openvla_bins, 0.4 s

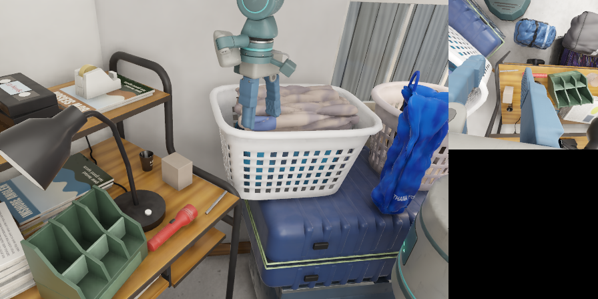R 55 -61 741, -5 88 48, -75 28 -60, 66. Camera 685, 6 -85 -53

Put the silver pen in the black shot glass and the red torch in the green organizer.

97 158 163 109 177 157 187
